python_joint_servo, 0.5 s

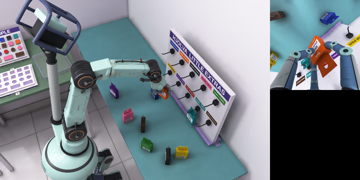R joints 5 1 99 11 52 -29, 492 -5 1066, 32 11 -94, 89 30 34, 46, tips 0 -10 147, 38 18 148, -38 18 148. Torso joints 185. Base. Camera -35 -839 2231, 26 59 -76, 91 -42 -2
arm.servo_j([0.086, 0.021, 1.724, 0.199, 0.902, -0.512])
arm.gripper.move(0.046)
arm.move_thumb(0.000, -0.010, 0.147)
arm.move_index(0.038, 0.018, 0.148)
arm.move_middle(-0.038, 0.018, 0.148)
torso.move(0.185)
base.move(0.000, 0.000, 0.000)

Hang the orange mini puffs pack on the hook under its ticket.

arm.servo_j([-0.118, 0.117, 1.381, -0.051, 1.111, 0.110])
arm.gripper.move(0.032)
arm.move_index(0.023, 0.014, 0.145)
arm.move_middle(-0.023, 0.015, 0.145)
